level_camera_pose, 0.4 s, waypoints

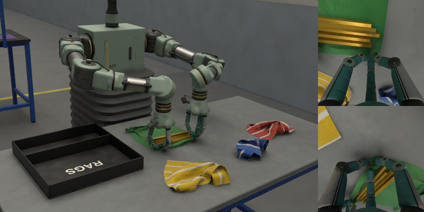R 37 639 1306, 1 100 0, -51 1 86, 23, tips 0 -19 147, 17 10 146, -18 9 147. L 176 616 1395, 0 100 0, 40 0 92, 1, tips 0 9 146, 9 -5 147, -5 -3 148. Base. Camera 655, 1 34 94, 100 -4 0
R509660576501600500449501586023t500500500i500500500m500500500 L544654599500600500540500592001t500500500i500500500m500500500 B500500500

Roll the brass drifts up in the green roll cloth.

R508661577500600500450500586010t500509500i494497501m507498500 L544654599500600500539500592032t500475484i469517473m532519470
